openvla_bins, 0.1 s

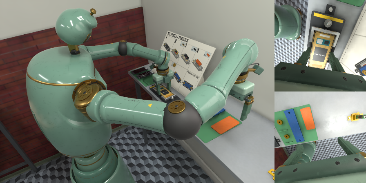R 329 57 652, 13 81 57, 47 45 -76, 110. L 157 -5 1063, 13 81 57, 89 -34 29, 57. Base. Camera 646, -13 -81 -57

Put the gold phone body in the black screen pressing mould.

128 128 128 128 128 128 255 128 129 129 128 128 128 110 128 128 128
